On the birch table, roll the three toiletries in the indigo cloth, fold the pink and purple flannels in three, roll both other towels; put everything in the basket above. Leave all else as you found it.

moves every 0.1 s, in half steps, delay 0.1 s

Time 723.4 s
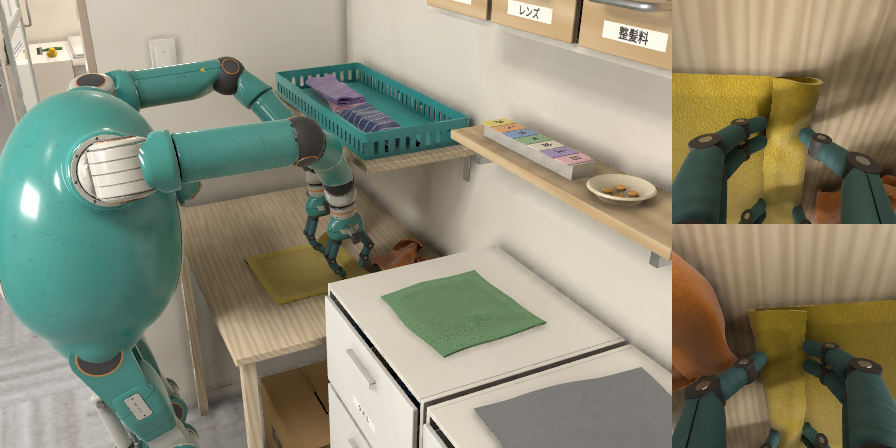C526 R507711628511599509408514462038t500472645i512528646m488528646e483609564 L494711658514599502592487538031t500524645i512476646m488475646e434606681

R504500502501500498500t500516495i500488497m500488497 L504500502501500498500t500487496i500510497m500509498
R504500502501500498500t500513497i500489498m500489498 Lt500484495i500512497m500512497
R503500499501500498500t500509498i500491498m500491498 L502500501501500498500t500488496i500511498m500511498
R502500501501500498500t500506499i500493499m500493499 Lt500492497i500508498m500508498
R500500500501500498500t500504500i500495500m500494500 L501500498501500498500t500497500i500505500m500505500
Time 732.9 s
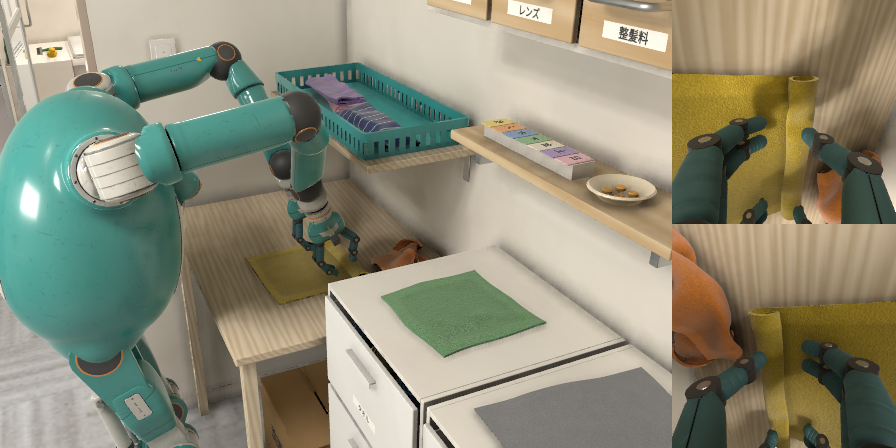C526 R502707626531594516413535465040t500471646i512528647m488528647e482598565 L490707656533594510587466536040t500529645i512472646m488472646e432597682

R523502508497500512500t500496500i500504500m500504500 L523502508495500511500t500504500i500496500m500495500
R518504509494500513500t500497500i500503500m500503500 L519504507494500513500t500504500i500496500m500496500
R514506507494500513500t500497500i500503500m500503500 L514504507496500514500
R509508504495498515500 L509506504495500515500m500498500
R504508502496498514500t500498500m500502500 L504508500494500513500
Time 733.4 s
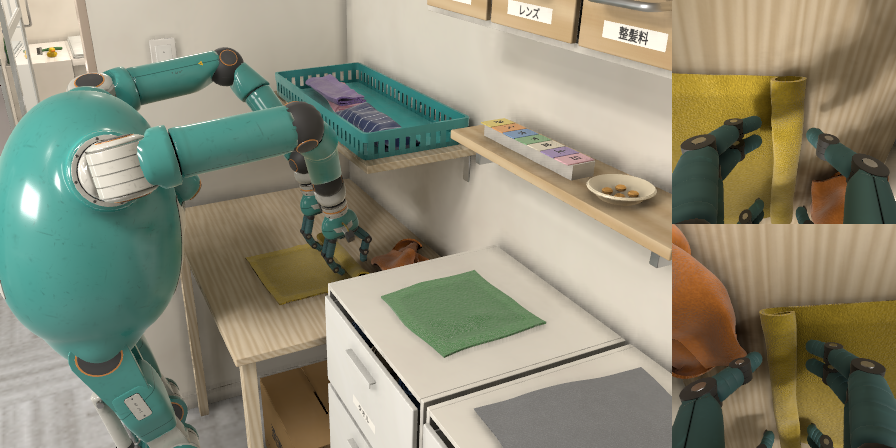C526 R506709628519598512410522463049t500466645i512533647m488533647e483604564 L494708658521598506590479537050t500534645i512467646m488467646e433602682

R502506501495500511500 L501508498495500511500
R498504499495500511500 L498506499495500511500
R496504498495500511500 L496504500495500511500
R493502497498500504500e498500504 L492502498497500505500
R488500497502500496500e496482503 L491498496502500496500
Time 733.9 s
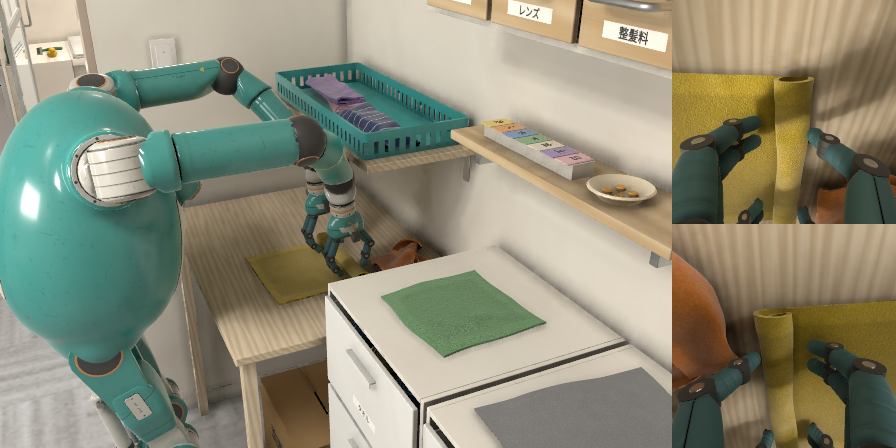C526 R506710627510599508408512462051t500465645i512533647m488533647e483609564 L493710657512599501592489538050t500534645i512467646m488467646e433606682

R486496496503500495500 L487496494503500493500
R484498492503500495500 L484498492503500495500
R482498491503500495500 L481498493503500495500e501476498
R482496491 L483496494e500474496
R482498491502500496500 L481496493502500496500e499480497
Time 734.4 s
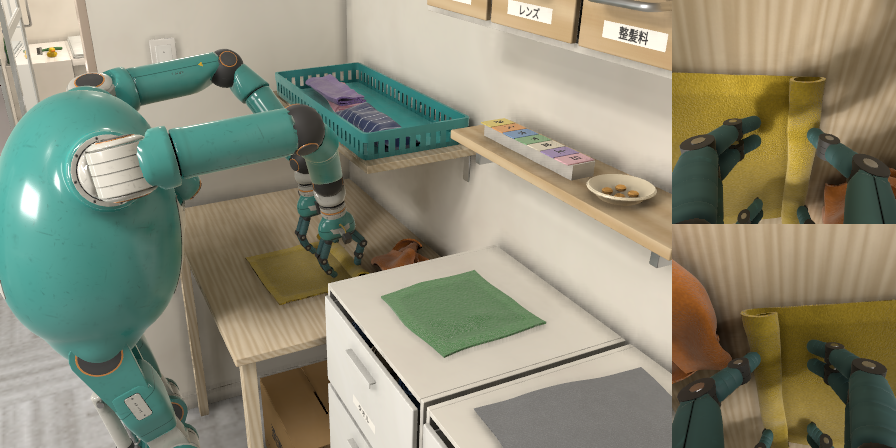C526 R501709625514598510409517462051t500465645i512533647m488534647e483602563 L489709655517598504591483538050t500534645i512467646m488467646e433600682

R482498491 L480498491
R477500492 L476500491
R477500492 L477498492
R478500490 L478500490
R477500489 L477502489499500502500
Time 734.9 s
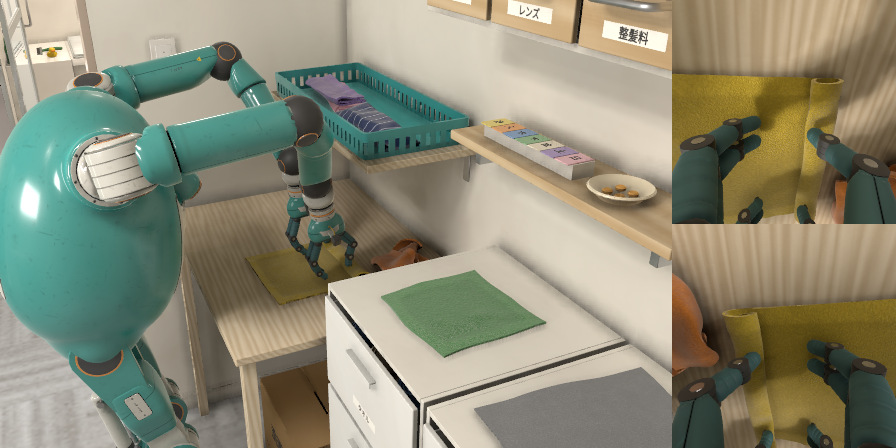C526 R495709623516598511409519462051t500465645i512533647m488534647e483599563 L483709653518598504591481538050t500534645i512467646m488467646e432597682

R477500492499500502500e496486505 L478500490
R479500492 L479500492
R479500492499500502500 L481500493499500502500
R481502493 L481502493
R486502493499502502500 L486502493499500502500
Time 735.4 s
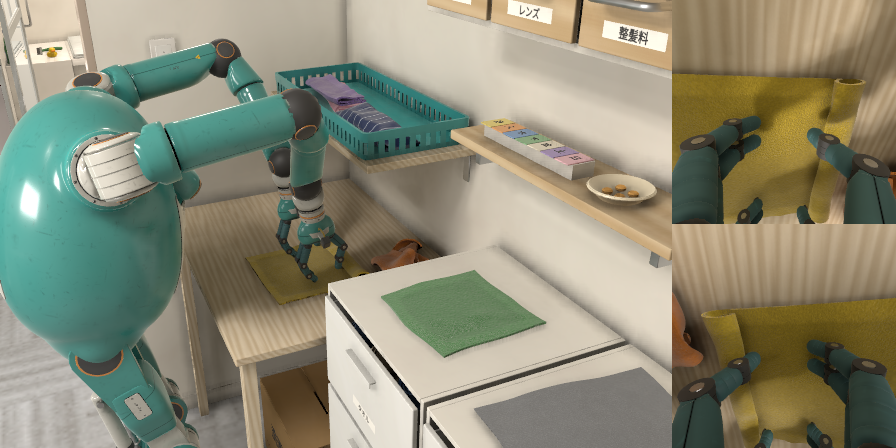C526 R490709621515598510409518462051t500465645i512533647m488534647e482596564 L478709651517598503591483538050t500534645i512467646m488467646e432595682

R489502495 L489502495
R495500497499500502500 L495500497499500502500
L497500501
hold
hold
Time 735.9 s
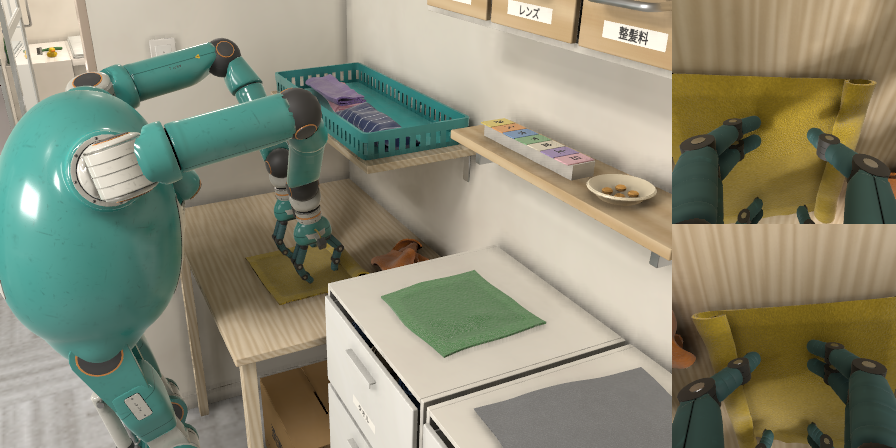C526 R488709620514599510409516463051t500465645i512533647m488534647e482596564 L475709650516599503591484538050t500534645i512467646m488467646e431595683

R513498506503500495500t500501500i500499500m500499500 L512498503503500495500t500499500
R526496510506500492500t500504499i500496499m500496499 L526496510503500488500t500496500i500503500m500503500
R535494514507498490500t500503500i500498500m500497500 L537494515502500487500t500498500m500502500
R541494515507500490500t500505499i500495499m500496499 L542494520503500488500t500495499i500504499m500504499
R541498517504500491500t500500501i500499500m500500501e499504506 L541496517502502492500t500499500i500501500m500501500
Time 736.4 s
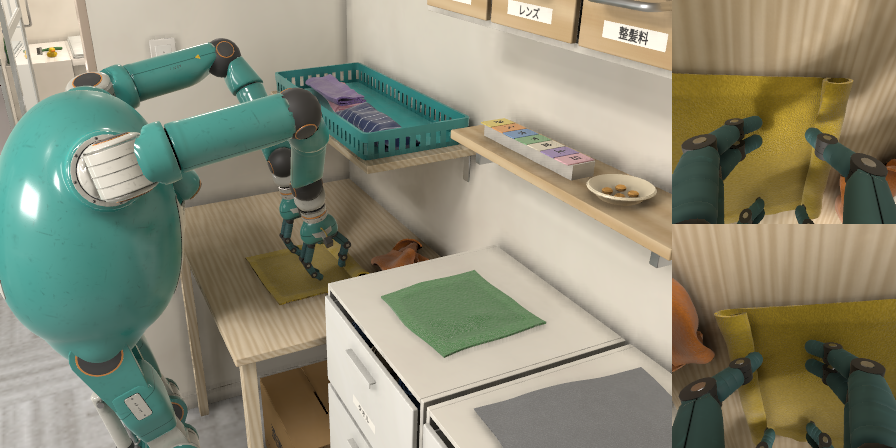C526 R495708623521597514410525463045t500469645i512530647m488531646e482596564 L483708653524597505590475537046t500532645i512469646m488469646e431595682

R539500516m500500501e498510508 L540500514500502496500
R535500514502500496500t500499500m500500501 L535502514502500496500m500500501
R533500514m500499500 L533500514
R528504511499500502500i500501500 L526504510499500502500
R523504511497500505500 L523504508497500505500
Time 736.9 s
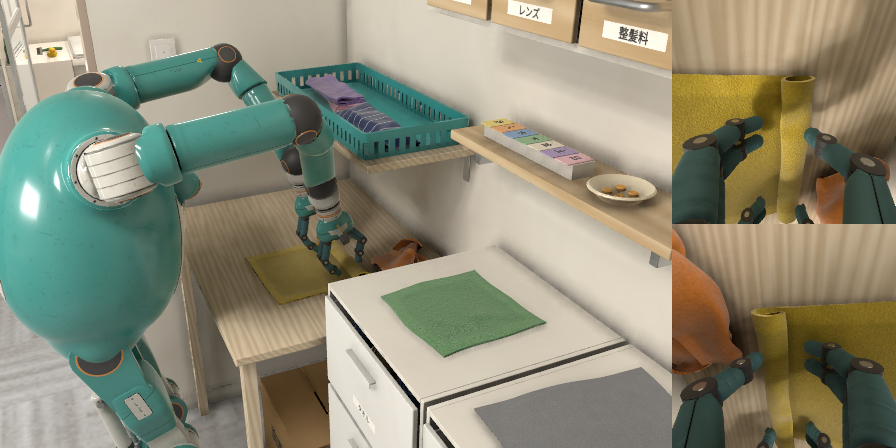C526 R505709627523596515411527463044t500468645i512529646m488530647e482600565 L492708657526596505589474536045t500531645i512469646m488470647e432599682

R518504509497500507500 L518504509497500507500
R511506505496500509500 L513506506496500509500
R505506503498500510500 L507506503496500509500
R500506500497500512500 L500506500495500511500
R498504499495500511500 L496506498497500512500
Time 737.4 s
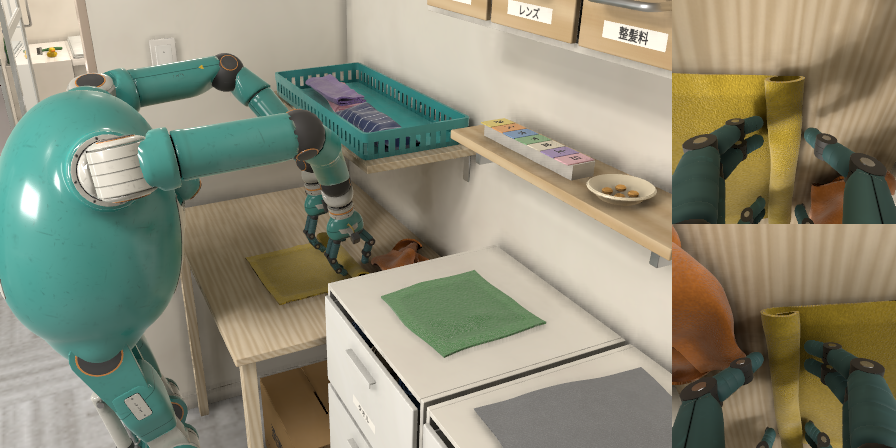C526 R507710628514598512409517463044t500468645i512530646m488530647e483607563 L495710658518598501591483537045t500531645i512469646m488470647e433605682

R495504497495500511500 L495504497497500512500
R493502497 L493500497
R491500496 L491500496
R487498494e500484500 L487498494
R485498495 L486498493
